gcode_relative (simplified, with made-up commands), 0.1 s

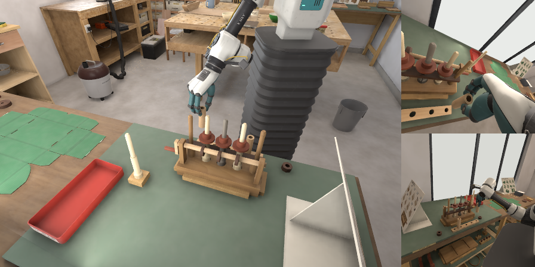R 412 -427 189, 0 0 -100, 66 -75 0, 18, tips 15 31 123, 24 65 125, 6 63 124, -10 43 56, -22 41 51. Base. Camera 1037 -431 607, -76 0 -65, -1 100 1

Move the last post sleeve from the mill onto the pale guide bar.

G91 G1 X-1.7 Y0.8 Z-17.2 A0.0 B0.0 C0.0 S2.8
